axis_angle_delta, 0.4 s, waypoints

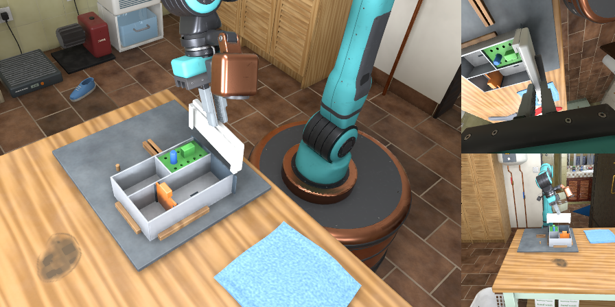R 595 152 158, -2 40 -92, -100 -6 0, 11. Camera 920 652 659, -42 -58 -70, -84 53 6

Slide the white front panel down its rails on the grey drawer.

position: 0.0 0.1 -0.9; rotation: 0.00 0.06 1.00 3.9; gripper: 0.0
